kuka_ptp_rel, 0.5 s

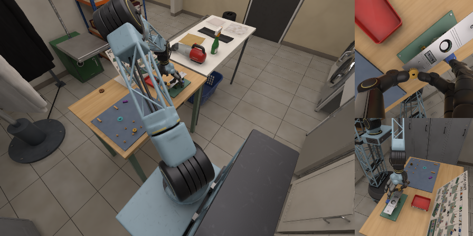R joints 20 51 -35 93 30 45 67, 567 -521 84, -7 -7 -99, -67 -74 10, 17, tips 0 -22 158, 30 95 176, 0 18 160, -30 94 176. Torso joints 579. Base. Camera -15 145 863, 36 -47 -81, -80 -60 0

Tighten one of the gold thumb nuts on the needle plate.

PTP_REL {A1 -4.16, A2 5.87, A3 -10.18, A4 -3.84, A5 10.68, A6 10.89, A7 43.86}
GRIP(2.2)
